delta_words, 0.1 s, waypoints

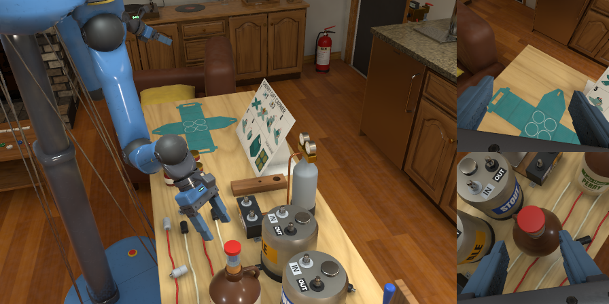R -64 713 731, 43 85 -30, -56 0 -83, 63. L -331 601 1855, 65 57 50, 60 1 -80, 94. Base. Camera 1051, -3 56 83, 100 5 0

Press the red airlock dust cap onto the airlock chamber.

R left 30 up 19 away 20 tipnear 7 tipright 10 L right 1 down 1 near 1 tipnear 1 B500500500
